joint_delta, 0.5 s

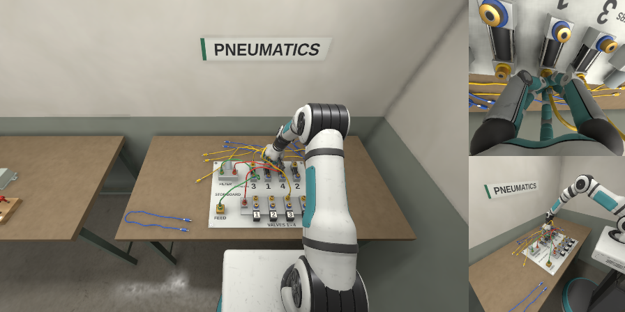R joints 4 57 86 21 31 -72, 687 -2 79, 15 17 -97, 62 75 23, 7, tips 0 -5 140, 9 -1 144, 10 10 144, -9 11 143, -9 -1 144. Torso joints 842. Base. Camera 13 186 934, 64 0 -77, 0 -100 0

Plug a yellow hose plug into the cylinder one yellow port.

R499499501495503505530t500525476i459512452m472465453r526466457l544513449 T499 B500500500
